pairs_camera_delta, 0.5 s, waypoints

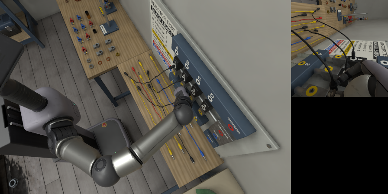R 179 -4 738, 61 5 79, -43 -82 38, 2, tips 12 29 104, 13 51 106, 5 38 54, -8 36 47. Base. Camera 1819, -8 -38 -92

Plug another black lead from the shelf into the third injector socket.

position x=+10 y=-4 z=+1 rotation rx=+8.9 ry=-4.4 rz=+1.0 grip=-2 thumb thumb_x=+1 thumb_y=+7 thumb_z=-2 index index_x=+1 index_y=-8 index_z=-2 middle middle_x=+0 middle_y=+0 middle_z=+0 ring ring_x=+0 ring_y=+0 ring_z=+0 | base forward=+0 left=+0 turn_left=+0.0
